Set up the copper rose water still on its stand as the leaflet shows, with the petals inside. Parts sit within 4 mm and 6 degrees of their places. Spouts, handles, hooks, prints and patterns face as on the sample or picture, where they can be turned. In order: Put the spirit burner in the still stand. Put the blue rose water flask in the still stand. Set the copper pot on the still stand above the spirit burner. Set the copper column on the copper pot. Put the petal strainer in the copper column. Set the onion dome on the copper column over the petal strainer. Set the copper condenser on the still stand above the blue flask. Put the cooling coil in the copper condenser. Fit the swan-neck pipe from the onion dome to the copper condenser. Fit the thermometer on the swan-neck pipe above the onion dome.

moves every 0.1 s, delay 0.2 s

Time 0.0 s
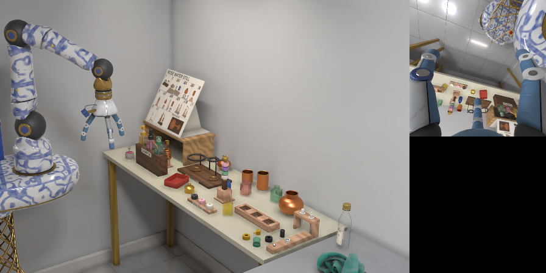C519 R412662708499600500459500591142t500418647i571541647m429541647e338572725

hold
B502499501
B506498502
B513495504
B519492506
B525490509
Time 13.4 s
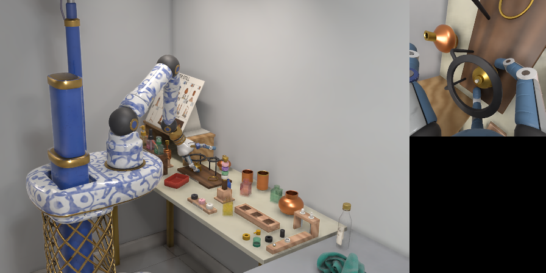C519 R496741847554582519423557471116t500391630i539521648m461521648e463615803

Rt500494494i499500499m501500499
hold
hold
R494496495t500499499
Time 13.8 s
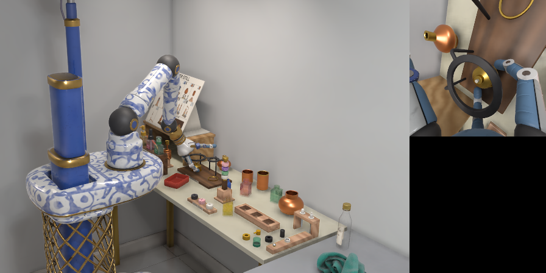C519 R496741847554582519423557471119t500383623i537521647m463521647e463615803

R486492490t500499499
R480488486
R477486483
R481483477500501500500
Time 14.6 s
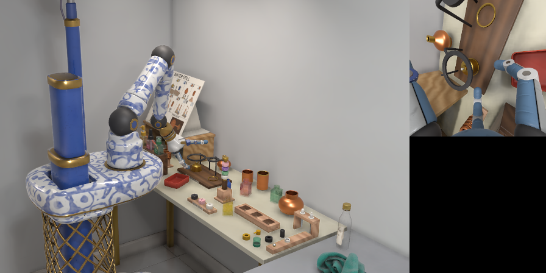C519 R485731832553583518422556474119t500383622i537521647m463521647e459601795

R512483453500507503500
R511488461500510504500
R511492469500514504500t500501501
R511496476499516505500t500503502
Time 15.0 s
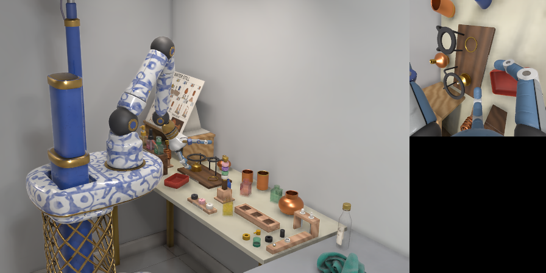C519 R489724812551585513417553484120t500382621i537521647m463521647e459592782

R512498479499518505500t500503503
R516499479500519504500t500503503
R519500479500519504500t500503502
R523499481499519503500t500502501
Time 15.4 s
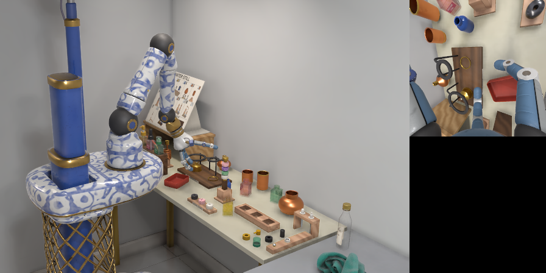C519 R494722802548588501412547506118t500385625i537521647m463521647e460589778

R524499484499519503500
R527500486499519502500t500501500
R531500488499520501500
R535500491499519500500
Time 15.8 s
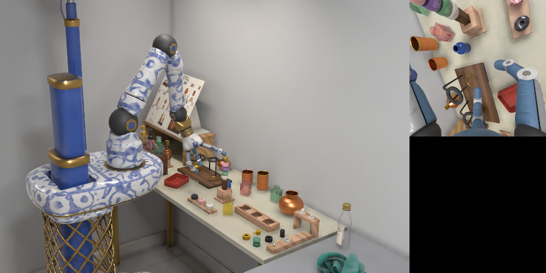C519 R506722794541590485416544533116t500388626i537521647m463521647e464590775

R537500494498519500500
R537502495498519499500
R535504496498519498500
R528507497498519497500
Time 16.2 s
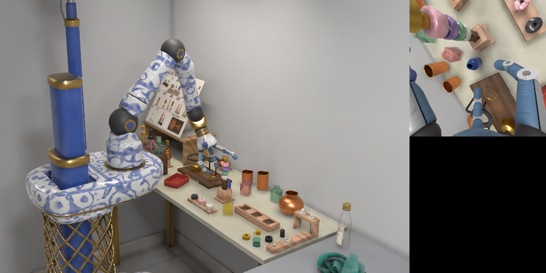C519 R519723791536590474427545552116t500389626i537521647m463521647e472596775

R521510498498519497500
R513512499497516497500
R507511500498513497500
R502506501499508498500
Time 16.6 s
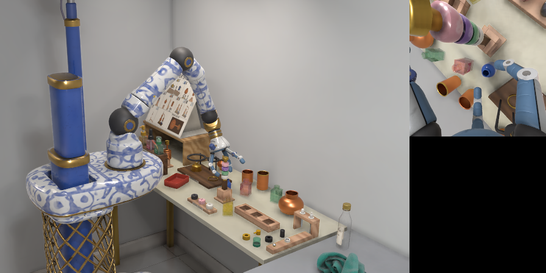C519 R529727789530587461446550568116t500389626i537521647m463521647e479604778

hold
hold
R500500500
R500501500
R500506500e504504500
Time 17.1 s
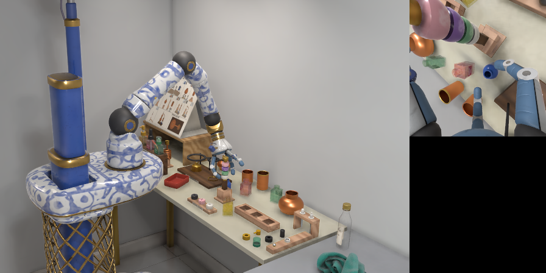C519 R529728790529586459451551571116t500389626i537521647m463521647e480607780

R500511500e506508502
R500515500
R500517500
R500518500
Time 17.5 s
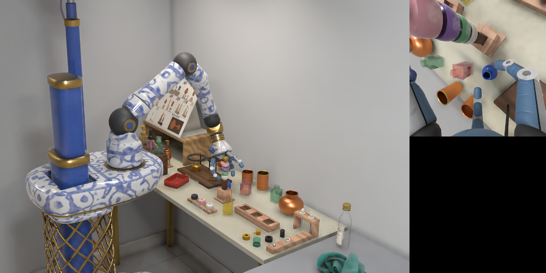C519 R529733789529586458450551570116t500389626i537521647m463521647e482610781

R500517500
R500514500499499500500
R500509500
R500504500500500500500
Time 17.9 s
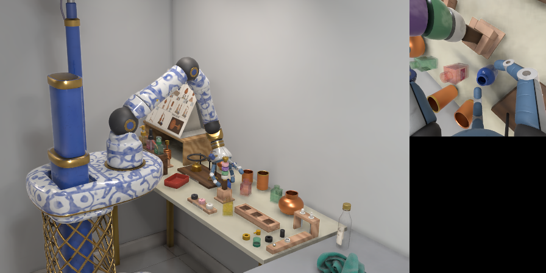C519 R529739789529586458450551570116t500389626i537521647m463521647e484615784

hold
hold
Ri491495500m509495500
R500500500i491495501m509495501
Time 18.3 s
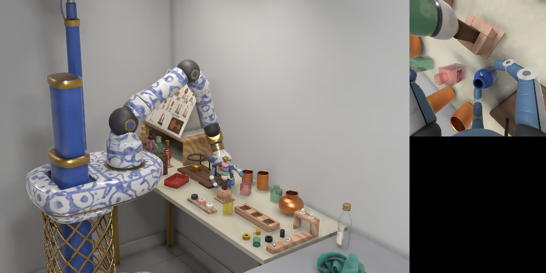C519 R529741789530586458450551570115t500389626i537521647m463521647e484616785

Ri491495501m509495501
Ri491495500m509495500
Ri490494499m510494499
Ri491495499m509495499
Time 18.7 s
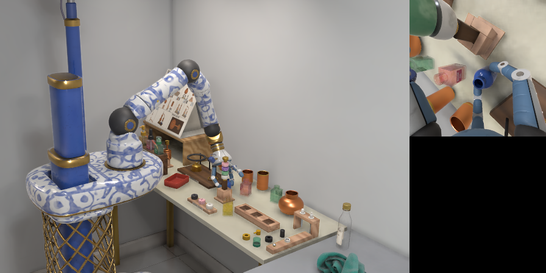C519 R529741789530586458450551570098t500389626i526515648m474515648e484616785

Ri489495498m511495498
Ri487496498m513496498
Ri487497497
Rm512498497
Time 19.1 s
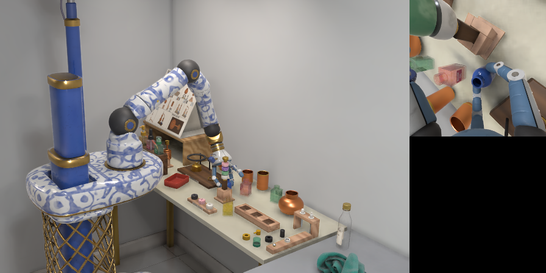C519 R529741789530586458450551570095t500389626i525511649m475511649e484616785

hold
hold
R500492500
R500484500
R499476499500499500500
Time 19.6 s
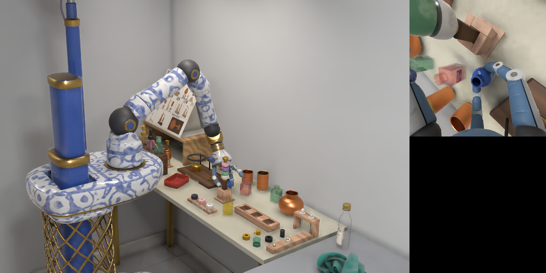C519 R529741789529586458450551570094t500389626i525511649m475511649e484615784

R499469499500497500500
R496461499501495501500
R492457498501493502500
R487465497501491502500
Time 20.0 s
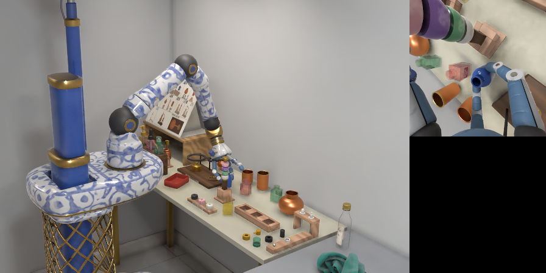C519 R529727789531586460447550568094t500389626i525511649m475511649e480605779

R485475497501489502500
R483485497501487502500
R481491496501484502500
R478495495501483502500
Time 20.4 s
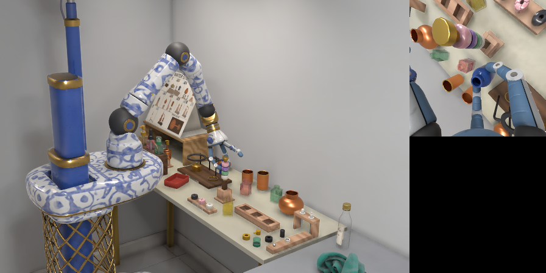C519 R523716789534588466437548561094t500389626i525511649m475511649e472594772

R474498495501482502500
R472499497501482501500
R473500500501482500500
R475500505500483500500
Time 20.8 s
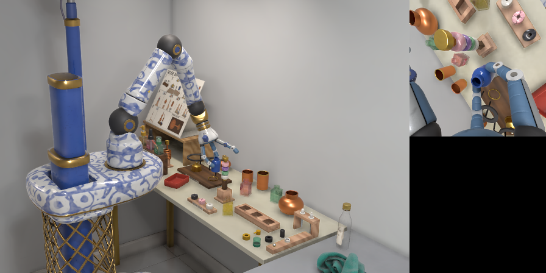C519 R514715787539589477422545544094t500389626i525511649m475511649e464587769

R478500508500482500500
R483500511500482499500
R487501513500483498500
R492502514500483498500
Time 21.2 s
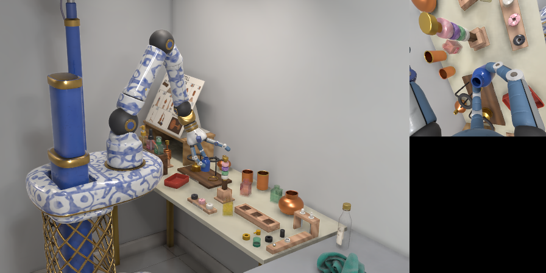C519 R504714790544589488414546522094t500389626i525511649m475511649e458584769

R495505514500484498500
R496510518500489498500
R496515524500493499500
R497519527500495499500
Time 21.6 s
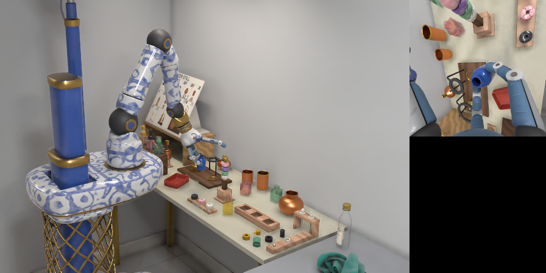C519 R501716796549587499413549501094t500389626i525511649m475511649e458585772

R499521527500496499500e517521521
R500522527501497499500
R501523525501497499500
R501522523
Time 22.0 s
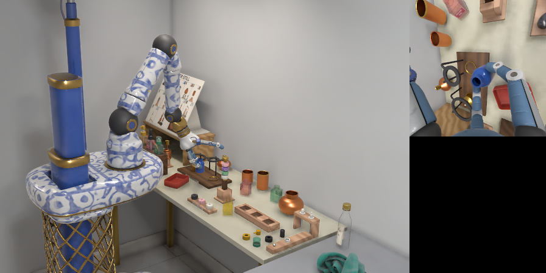C519 R500726809550587502414550495094t500389626i525511649m475511649e465594781

R501519520500498500500
R501513514
R501506507
R500502503
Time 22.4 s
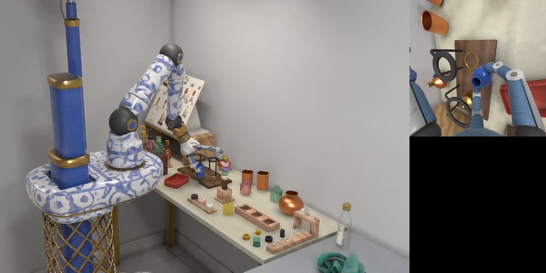C519 R501734817550586503414550492094t500389626i525511649m475511649e468602789

hold
R500500500500499499500
hold
hold
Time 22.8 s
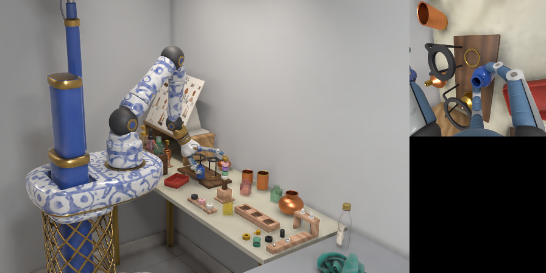C519 R501735818550586504414550492094t500389626i525511649m475511649e468603789

R507499501
R515499501501500500500
R521500502
R524500502
